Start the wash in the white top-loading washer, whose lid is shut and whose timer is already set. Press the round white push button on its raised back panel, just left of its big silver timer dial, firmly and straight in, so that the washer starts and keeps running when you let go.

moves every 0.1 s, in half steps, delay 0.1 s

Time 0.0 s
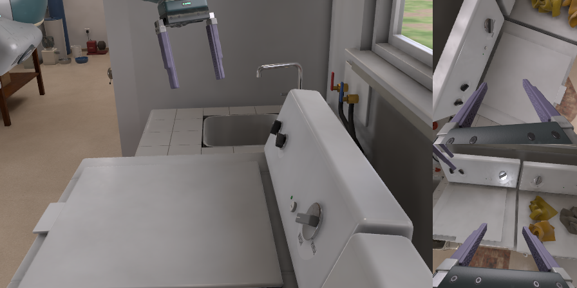C524 R421548390565576505504503400080e338536381 L491558456517595474412503453080e478524521

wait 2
Le499516492
Le500526487
Le499530485
Le499528485
L503504497500498500460
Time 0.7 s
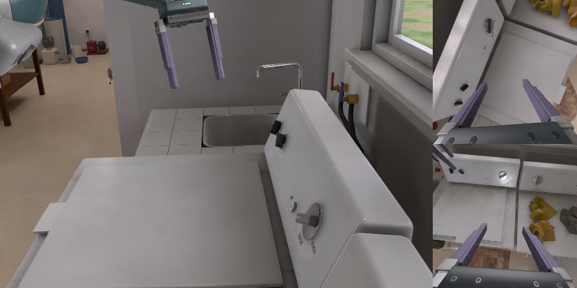C524 R421548390565576505504503400080e338536381 L491558456517595474412503453080e478528519

L505516490499494498460
L514534478498486494460
L525558462495478491460
L532572451494472489460
L534572451494470489460
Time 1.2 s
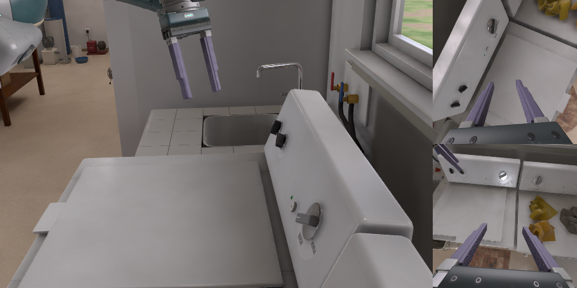C524 R421548390565576505504503400080e338536381 L494564451522594475416505445044e478529518

L533566455494472489465e526488470
L537568458492470488500e510530461
L539576453492468488500e498562450
L542580450492468488500
L546582449494468487500
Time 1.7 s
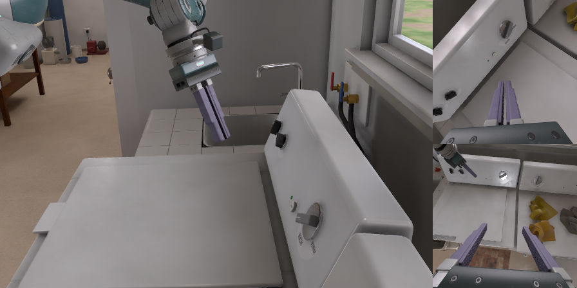C524 R421548390565576505504503400080e338536381 L502582441536591478434509426000e482532509

L550582456494466487500
L554582459493466485500
L555572469494470487500e486534446
L550558479494476489500e506504456
L543538490495482491500e518488471
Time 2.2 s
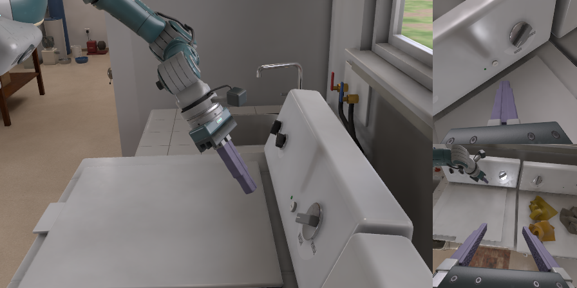C524 R421548390564576505504503400080e338536381 L515602430550585486457510410000e477548494

L530524496496486495500e513488481
L515512499
hold
L500500500
hold
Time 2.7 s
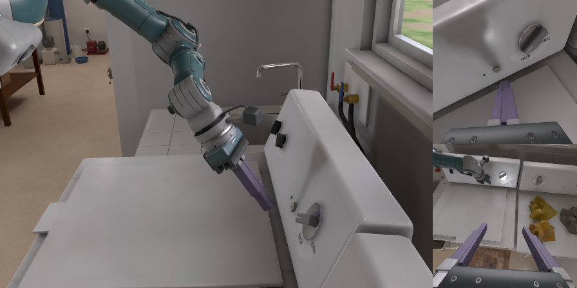C524 R421548390565576505504503400080e338536381 L521607429555583489466510406000e479546489

hold
L513504500
L527510499
L540514499
L540514499
L535512499
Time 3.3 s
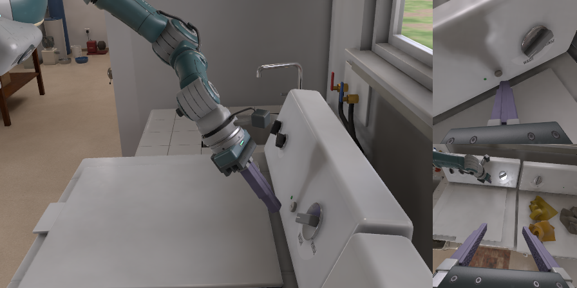C524 R421548390565576505504503400080e338536381 L526609429554583489466510406000e479546488

L527510499
L519508500
L521508499
L521508499499500498500
hold
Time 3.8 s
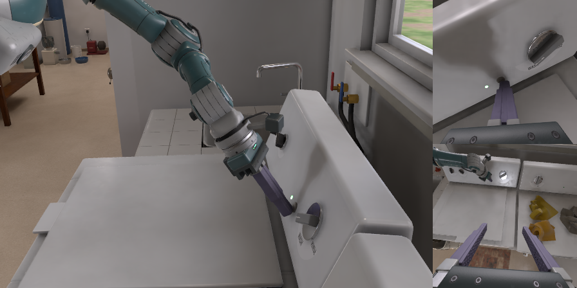C524 R420548390564576505504503400080e338536381 L530611429554583489466510406000e480545485

hold
L508502499
L491494499499500498540
L460476499499500498540
L428456499500500500540
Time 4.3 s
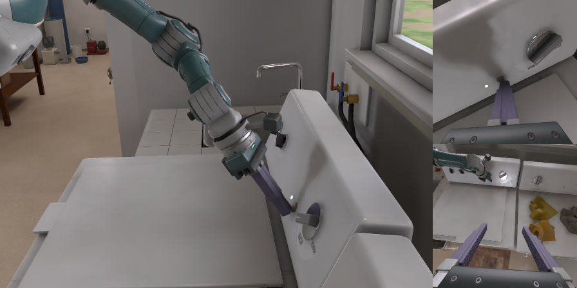C524 R421548390565576505504503400080e338536381 L528610429555583489467510406000e479546486

L413440500500500500540
L417432498500500500540
L429432501500500500540e515482506
L441436501500500500540e522472497
L460452501500500500540e519474494
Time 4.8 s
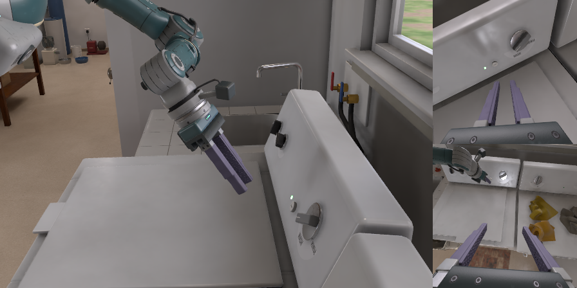C524 R421548390564576505504503400080e338536381 L510595428555583488466509406027e480544491

L475468500501500502540e510484492
L487486500501500502539e505492496
L496494501
hold
hold
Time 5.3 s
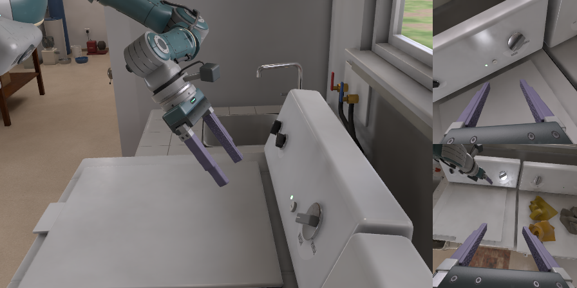C524 R421548390565576505504503400080e338536381 L505589428555583488466509406072e483540490

hold
hold
hold
hold
hold
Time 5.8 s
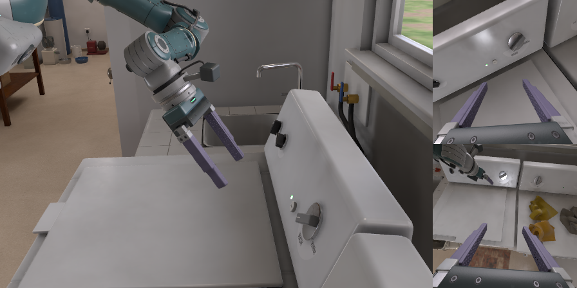C524 R421548390565576505504503400080e338536381 L505589428555583488466509406080e483540490

hold
hold
hold
hold
hold
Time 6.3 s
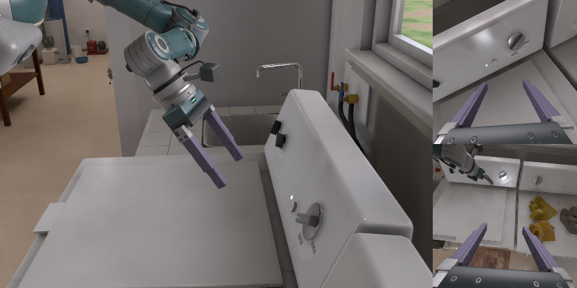C524 R421548390565576505504503400080e338536381 L505589428555583488466509406080e483540490

done
